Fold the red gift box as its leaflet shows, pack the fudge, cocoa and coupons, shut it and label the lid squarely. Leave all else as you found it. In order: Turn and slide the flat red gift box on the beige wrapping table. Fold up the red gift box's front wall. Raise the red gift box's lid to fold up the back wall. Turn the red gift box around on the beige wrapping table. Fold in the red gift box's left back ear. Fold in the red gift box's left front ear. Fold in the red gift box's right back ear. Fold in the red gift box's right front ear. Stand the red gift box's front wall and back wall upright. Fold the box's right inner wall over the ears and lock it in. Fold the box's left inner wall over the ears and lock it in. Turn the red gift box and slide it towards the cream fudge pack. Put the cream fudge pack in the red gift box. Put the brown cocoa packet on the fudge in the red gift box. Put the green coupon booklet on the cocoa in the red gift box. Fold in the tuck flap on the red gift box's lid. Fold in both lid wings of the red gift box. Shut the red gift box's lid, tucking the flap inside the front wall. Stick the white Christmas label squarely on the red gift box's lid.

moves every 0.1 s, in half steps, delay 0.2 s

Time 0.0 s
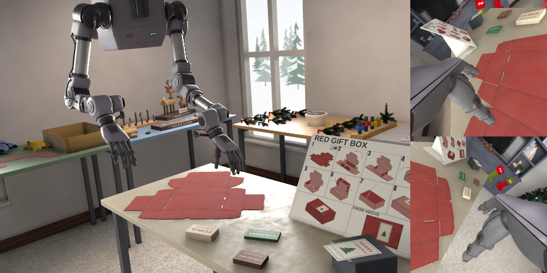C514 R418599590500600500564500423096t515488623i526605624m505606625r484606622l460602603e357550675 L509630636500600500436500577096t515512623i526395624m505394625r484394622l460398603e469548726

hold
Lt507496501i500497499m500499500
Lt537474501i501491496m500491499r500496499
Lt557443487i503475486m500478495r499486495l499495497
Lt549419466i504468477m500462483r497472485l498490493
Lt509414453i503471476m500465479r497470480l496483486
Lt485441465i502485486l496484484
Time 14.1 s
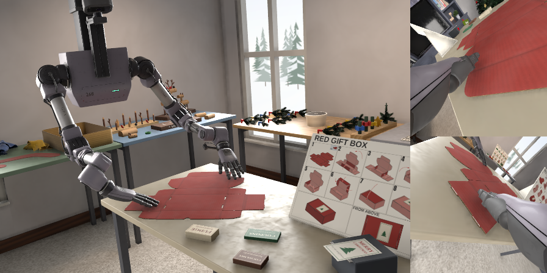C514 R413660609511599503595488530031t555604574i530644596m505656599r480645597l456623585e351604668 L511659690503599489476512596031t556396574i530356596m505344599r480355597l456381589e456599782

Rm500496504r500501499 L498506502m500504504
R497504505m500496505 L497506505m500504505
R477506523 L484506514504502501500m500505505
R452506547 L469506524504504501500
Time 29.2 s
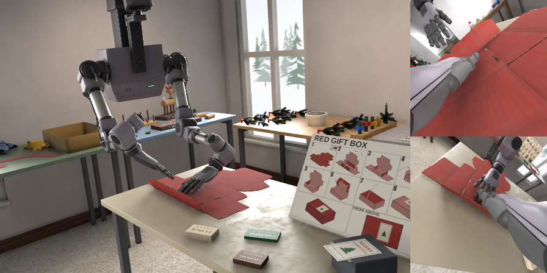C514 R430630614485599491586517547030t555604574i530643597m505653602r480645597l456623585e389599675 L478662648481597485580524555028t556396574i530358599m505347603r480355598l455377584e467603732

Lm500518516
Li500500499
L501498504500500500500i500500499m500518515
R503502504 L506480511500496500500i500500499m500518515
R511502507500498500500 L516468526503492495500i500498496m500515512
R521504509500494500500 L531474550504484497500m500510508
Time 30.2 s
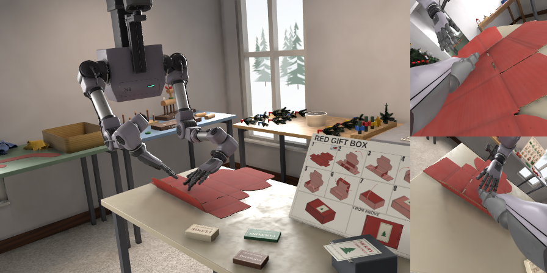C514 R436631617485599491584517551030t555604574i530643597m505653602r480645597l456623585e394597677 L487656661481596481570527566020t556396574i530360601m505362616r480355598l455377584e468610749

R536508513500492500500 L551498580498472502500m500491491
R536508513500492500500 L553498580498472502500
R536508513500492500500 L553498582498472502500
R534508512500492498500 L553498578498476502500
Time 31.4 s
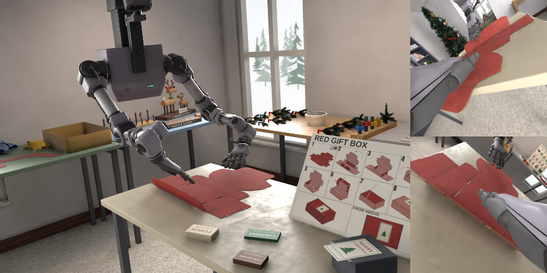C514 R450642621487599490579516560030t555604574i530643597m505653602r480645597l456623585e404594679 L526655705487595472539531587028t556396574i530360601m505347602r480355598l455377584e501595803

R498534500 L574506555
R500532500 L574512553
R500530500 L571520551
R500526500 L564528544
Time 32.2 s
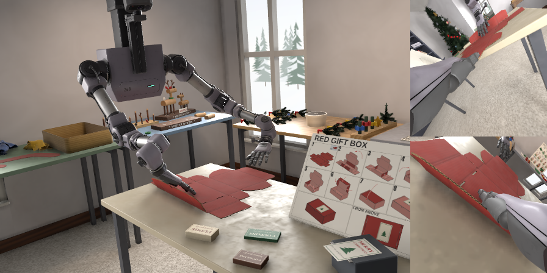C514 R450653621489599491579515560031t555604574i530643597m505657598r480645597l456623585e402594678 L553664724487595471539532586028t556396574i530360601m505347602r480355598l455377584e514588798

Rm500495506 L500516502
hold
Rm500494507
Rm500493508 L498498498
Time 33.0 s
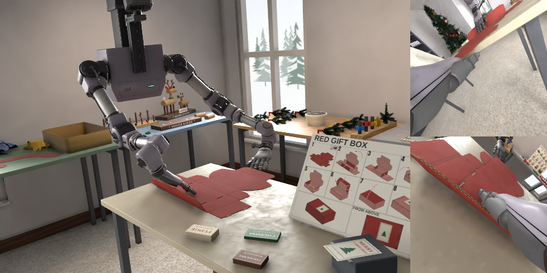C514 R450653621490599492579513560031t555604574i530643597m505655599r480645597l456623585e402594678 L551669722487595472539531587028t556396574i530360601m505347602r480355598l455377584e512591795

Rm500491510 L468490474
L479480477500502500500
Rm500491510 L492466483500504500500
Rm500490510 L502452482500506500500
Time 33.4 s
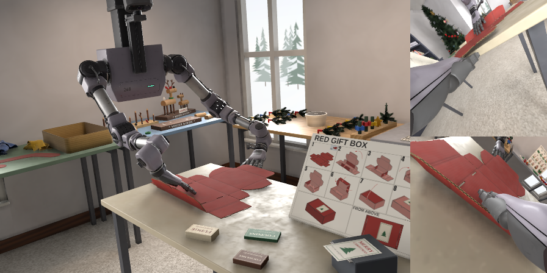C514 R450653621490599492579513560030t555604574i530643597m505655600r480645597l456623585e402594678 L543667716487595472540531586028t556396574i530360601m505347602r480355598l455377584e508593797

Rm500490511 L502436469500510500500
L492428453498512500500
Rm500490511 L471434435498514500500
L456448427500514500500
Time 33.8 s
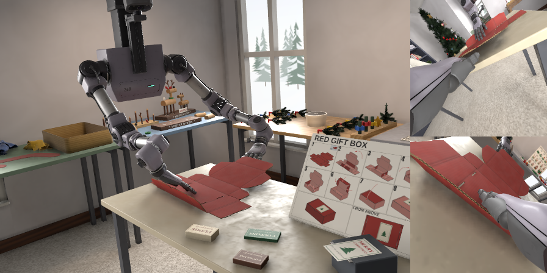C514 R450653621490599492579512560030t555604574i530643597m505654601r480645597l456623585e402594678 L542655709485595473546531583028t556396574i530360601m505347602r480355598l455377584e511591797

Rm500490510 L445460419500514500500
L443468419500514500500
L441476419500516500500
Rm500490510 L436484418500518500500
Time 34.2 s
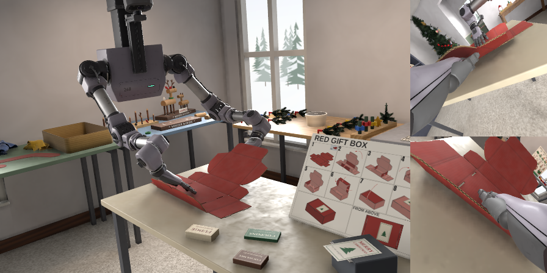C514 R451653621491599492579512561030t555604574i530643597m505654601r480645597l456623585e402594678 L532646693483595475554530578027t556396574i530360601m505348604r480355598l455377584e506598785

L430494419500522502500m500497497
Rm500490510 L429506423500526502500m500497496
L431516423498530500500
L435524426500530498500m500496495
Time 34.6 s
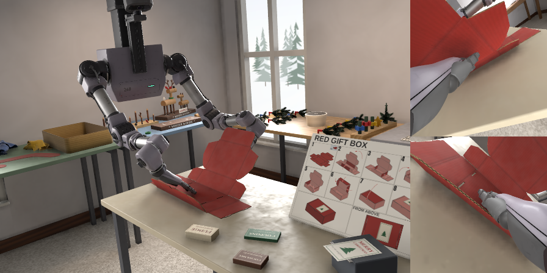C514 R451653621491599492579512561030t555604574i530643597m505654602r480645597l456623585e402594678 L520644678479595478564531571027t556396574i530360601m505349605r480355598l455377584e500603771

L435526436505522493500
Rm500490510 L441524451509510489500
L490512501507498491500m500499499
L543504549505488495500
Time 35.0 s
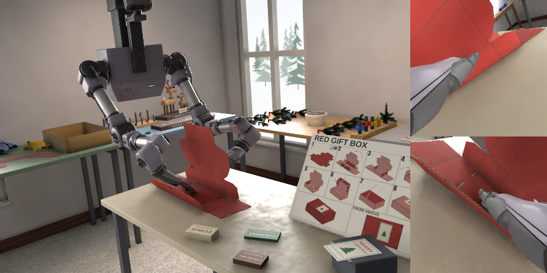C514 R451653621491599492579512561030t555604574i530643597m505653602r480645597l456623585e402594678 L505648663479596483576527559029t556396574i530360601m505344598r480355598l455377584e487604746

L560514571504476497500m500501502
L539528563500470500500m500502503
L511524537500480500500m500502503
L504512516500492500500m500502502
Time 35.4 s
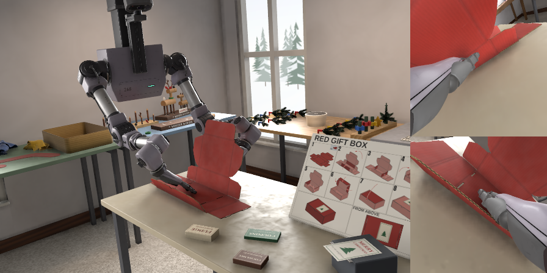C514 R451653621491599492579512561029t555604574i530643597m505653603r480645597l456623585e402594678 L514651673483597482567524570029t556396574i530360601m505345600r480355598l455377584e491606759

Lm500502502
Lm500500499
L498500502m500499499
hold
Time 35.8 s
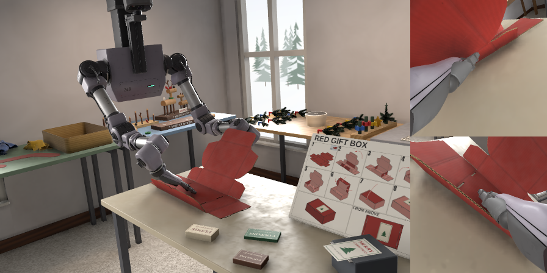C514 R450653621491599492579512561029t555604574i530643597m505653602r480645597l456623585e402594678 L515653675484597482565525572027t556396574i530360601m505348603r480355598l455377584e491607762

L492492489500508500500
Rm500491509 L481478466500522500500m500499498
L464474444500528500500
L445486437502524500500m500498497
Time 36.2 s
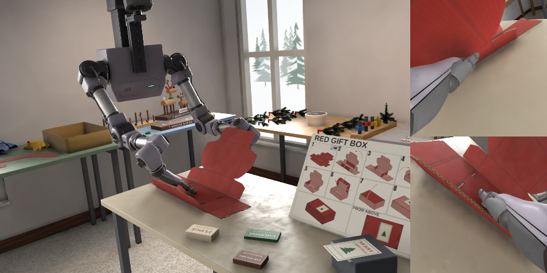C514 R450653621491599492579512560029t555604574i530643597m505653602r480645597l456623585e402594678 L514652674483597483568524570027t556396574i530360601m505348604r480355598l455377584e490607761

L438502444502516498500
Rm500492509 L443514455503508495500
L480510487
L532490526498500502500m500497497
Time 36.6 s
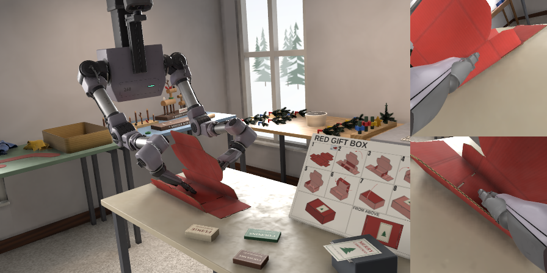C514 R450653621491599492579512561029t555604574i530643597m505653602r480645597l456623585e402594678 L502650661482597486578522559027t556396574i530360601m505349604r480355598l455377584e483605743

L560486554496492503500m500498497
L555500563498480502500m500498498
Rm500490510 L530518555500474502500
L516522540500474500500
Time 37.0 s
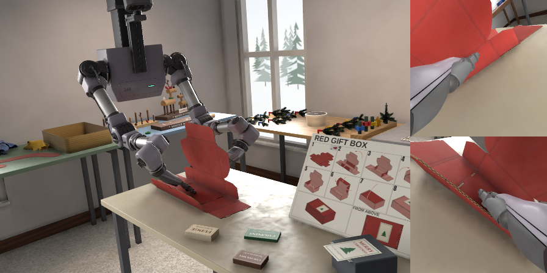C514 R451652621491599492579512561029t555604574i530643597m505653603r480645597l456623585e401594678 L511649669482597484573524563028t556396574i530360601m505346600r480355598l455377584e490605752

Rm500491509 L510522531500478500500m500500501
Rm500492508 L507524523500484500500m500502502
L504520518500488500500
Rm500492508
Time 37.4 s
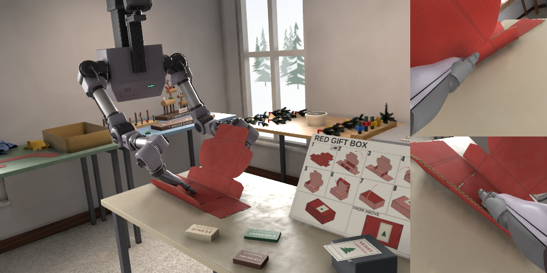C514 R450653621491599492579512560029t555604574i530643597m505653602r480645597l456623585e402594678 L514653675484597481562525574029t556396574i530360601m505345601r480355598l455377584e489607764

hold
hold
L482502545500510500500
L466504589500518500500
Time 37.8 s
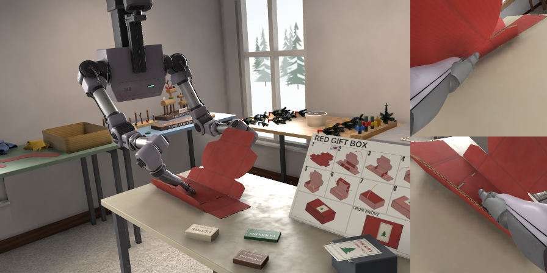C514 R450653621491599492579512560030t555604574i530643597m505654602r480645597l456623585e402594678 L514655676485597481560525576028t556396574i530360601m505347602r480355598l455377584e489608765

Rm500491509 L459506613500520502500
L458504611500520502500
L460502604498520502500
L456502609499522504500
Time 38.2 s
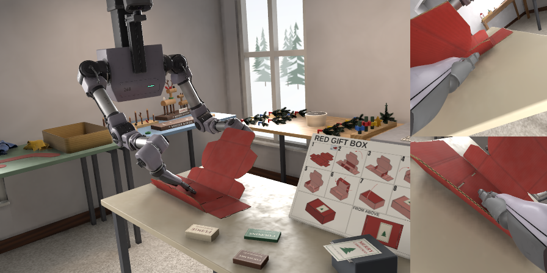C514 R450653621491599492579512560030t555604574i530643597m505653602r480645597l456623585e402594678 L507655694483597482568525569028t556396574i530360601m505347602r480355598l455377584e489608780

L458502607501522504500
L459504602500520502500
L455504585500518502500
L446504560500516502500
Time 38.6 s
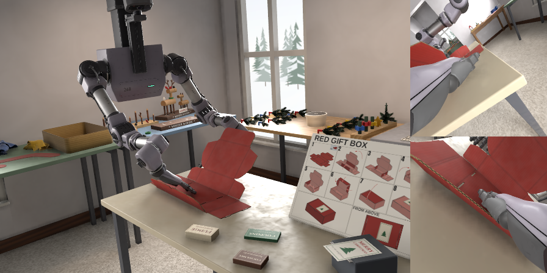C514 R450653621491599492579512560030t555604574i530643597m505653602r480645597l456623585e402594678 L497656719479597485579526555028t556396574i530360601m505347602r480355598l455377584e492599807

L435506511500510502500
L425508470500506502500
L417506439
L414506429
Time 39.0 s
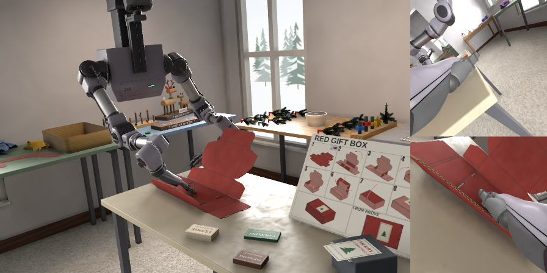C514 R450653621491599492579512560029t555604574i530643597m505653602r480645597l456623585e402594678 L484657724477596486583527549028t556396574i530360601m505347602r480355598l455377584e482601810

R496510503 L417506426
L421510426
L444520433
L470528443
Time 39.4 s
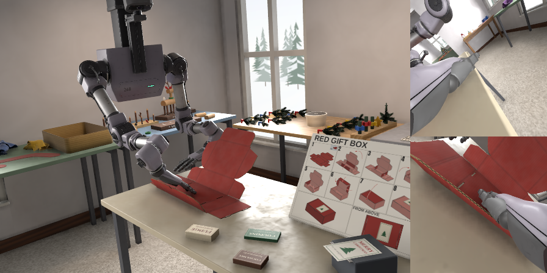C514 R450653621491599492579512560030t555604574i530643597m505653602r480645597l456623585e402594678 L468658710476596486583527548028t556396574i530360601m505347602r480355598l455377584e461611795

L492534469
L499534490
L501524504r500499499
L501516504m500502502
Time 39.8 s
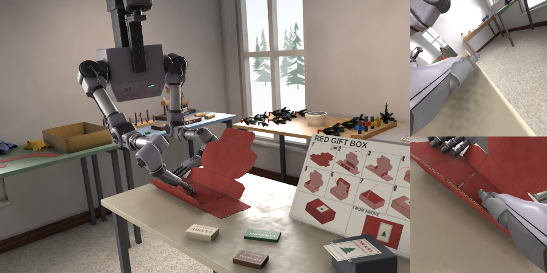C514 R450653621491599492579512560030t555604574i530643597m505654601r480645597l456623585e402594678 L462664700475596486583528548030t556396574i530357598m505345599r480354596l455377584e449613779

Rm500491509 Li500501500m500502503r500501501
Li500501501r500502502
Lm500503504
R495508505 L503510508i500502501m500505506r500503504
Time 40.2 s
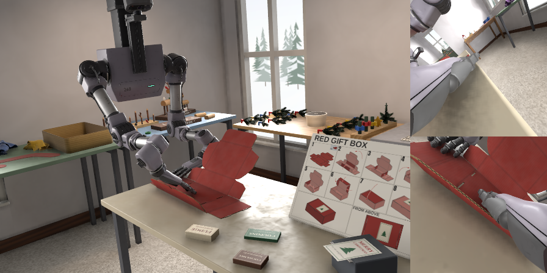C514 R451653621491599492579512560029t555604574i530643597m505653602r480645597l456623585e402594678 L462665700474595485583530547032t556396574i531355595m505343597r480352594l455377584e450613779

R488506514497506506500 L526508527505496493500i500502501m500506507r501505505
R481504523497510506500 L551508550505492493500i500502501
R479506527499508504500m500492509 L569508563507492493500i500502501m500506508r501505506
R481510527502504502500m500492509 L579508560507492493500i500502500r501504505
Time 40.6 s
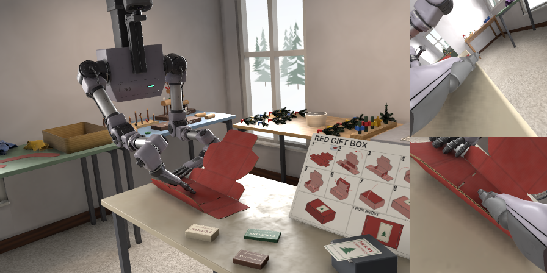C514 R449652623490599492581512557029t555604574i530643597m505653602r480645597l456623585e400597681 L467665703474595484582530549032t556396574i531355595m505343597r480353594l455377584e456613785

R480512519504500499500 L579508548505492493500i500501499m500508510r501506507
R480514517504498497500m500493508 L580508540505492493500i500500497m500510512
R480516519504498497500m500492508 L587506533507492493500m500511512
R483516521506498497500t499500500m500490510 L588506526507490493500i500501500m500511513
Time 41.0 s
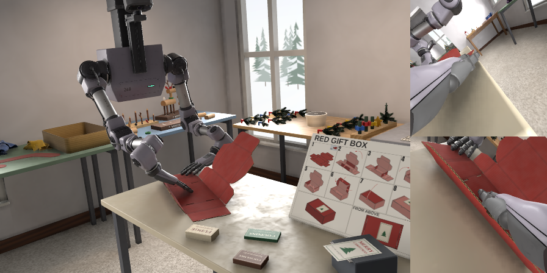C514 R446653627494600495583508556029t555604574i530643597m505653603r480645597l456623585e396600684 L483665713477596484580529553032t556396574i531355593m505342597r480353594l455377584e473608797

R484516518505498495500t500500501m500489511 L589508514507490493500i500502503m500512513r501507508
R482516519503498495500t501500500m500491509 L587508504507490495500i500502504m500512513r501507508
R480516519503500495500m500491508 L588508494507490495500m500513514
R482518519506498497500 L589508484509488493500m500513514r501508509
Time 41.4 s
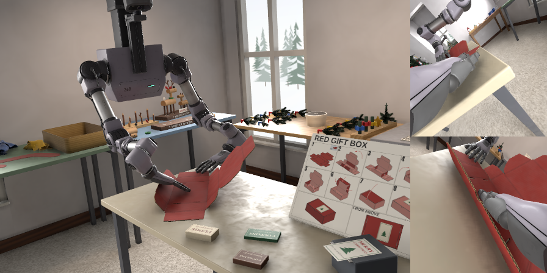C514 R444655630500600499583501556029t555604575i530643597m505652604r480645597l456623585e393602685 L498664715478596483578528556032t556396574i531355593m505343597r480353595l455377584e485604800

R484518516506498497500m500493507 L583508473509488493500i500502503m500514514r501508509
R484518516505498495500m500495505 L580508463509488493500i500502503m500513513r501509509
R484516516505498495500m500495505 L572508452511488492500i500502504m500514514r501509509
R484516516505498495500 L565510445511486492500i500502504m500514514
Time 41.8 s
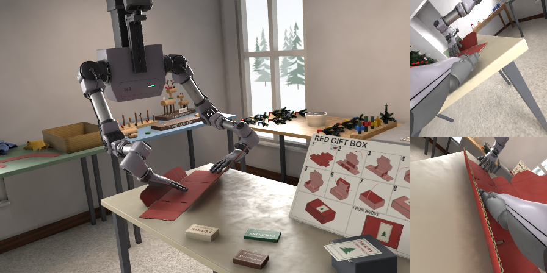C514 R441658634507600504582492556029t556604574i530643597m505653603r480645597l456623585e386605687 L517664709479596482575527560031t556396574i530356595m505345600r480355597l455377584e498602789

R484514514505498495500 L558510434511486492500i500503504
R484514514503500495500 L547510427511486492500i499504504m500514514r501508509
R484514512503500494500 L536510422513486492500i499504505
R485514512505498495500 L526512424513486492500i500502503m500514513r501507507
